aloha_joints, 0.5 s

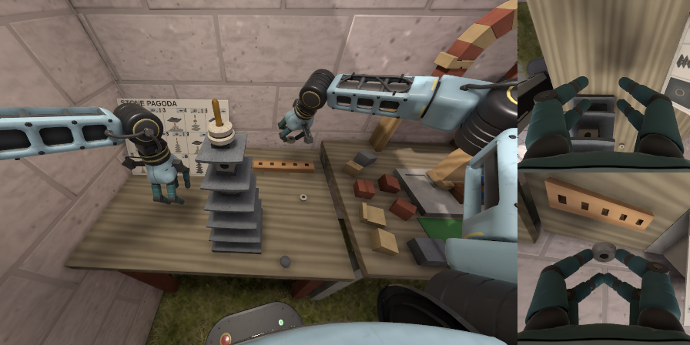R joints 118 48 -119 93 88 -60 -45, 616 -251 890, 48 1 -88, -2 100 0, 27, tips 19 -21 130, 19 22 131, -19 6 126, -19 -5 126. L joints 124 32 -127 101 -63 70 39, 473 139 849, -1 0 -100, 96 -27 -1, 40, tips 18 28 131, 19 -28 131, -19 -28 131, -19 28 131. Torso joints 553. Base. Camera 131 -19 1252, 66 -16 -73, -23 -97 0
[2.169, 0.551, -2.222, 1.757, -1.100, 1.214, 0.678, 0.36, 0.018, 0.028, 0.131, 0.019, -0.028, 0.131, -0.019, -0.028, 0.131, -0.019, 0.028, 0.131, 2.053, 0.831, -2.085, 1.620, 1.532, -1.039, -0.787, 0.24, 0.019, -0.021, 0.130, 0.019, 0.022, 0.131, -0.019, 0.006, 0.126, -0.019, -0.005, 0.126, 0.553, 0.000, 0.000, 0.000]

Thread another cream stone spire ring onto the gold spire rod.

[2.169, 0.551, -2.222, 1.757, -1.102, 1.212, 0.679, 0.36, 0.018, 0.028, 0.131, 0.019, -0.029, 0.131, -0.019, -0.028, 0.131, -0.019, 0.028, 0.131, 2.275, 0.767, -1.971, 1.791, 1.673, -1.290, -0.602, 0.11, 0.019, -0.002, 0.123, 0.019, -0.009, 0.117, -0.019, -0.006, 0.119, -0.019, 0.006, 0.120, 0.553, 0.000, 0.000, 0.000]
